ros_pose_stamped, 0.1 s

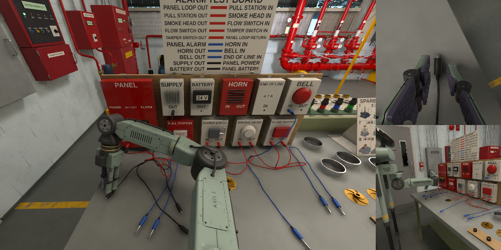R 539 411 57, -36 8 -93, 21 98 0, 24. Base. Camera 243 21 567, 82 20 -53, 24 -97 0
pose: {position: {x: 0.5390, y: 0.4111, z: 0.0571}, orientation: {x: -0.103, y: -0.976, z: -0.020, w: 0.188}}
gripper: {position: 0.0239}
base: {forward: 0.0000, left: 0.0000, turn_left: 0.000}

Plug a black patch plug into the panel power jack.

pose: {position: {x: 0.5392, y: 0.4101, z: 0.0461}, orientation: {x: -0.103, y: -0.976, z: -0.019, w: 0.192}}
base: {forward: 0.0002, left: 0.0001, turn_left: 0.000}
